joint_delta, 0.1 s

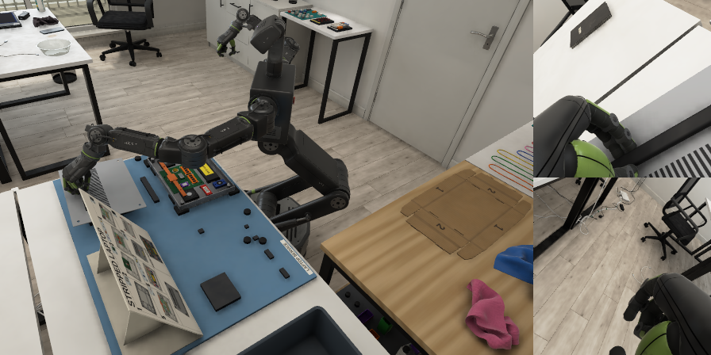R joints 99 105 -70 103 118 -88 -36, 304 -478 207, 0 0 -100, 77 64 0, 17, tips 17 24 107, 17 70 108, 7 43 74, -10 40 66, -21 39 59. L joints 88 56 -82 60 60 -68 47, 617 525 91, 0 0 -100, -77 -63 0, 10, tips 14 -34 125, 24 -59 126, 6 -60 125, -10 -41 58, -21 -40 52. Torso joints 259. Base. Camera -47 1393 954, 3 -77 -64, -99 -10 7

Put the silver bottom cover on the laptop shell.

R500500499500500501500501t500500501i501499500m500500499r500500499l501500499 L507497504495502491493490t504473489i497513494m499511495r500500500l500499499 B500500500
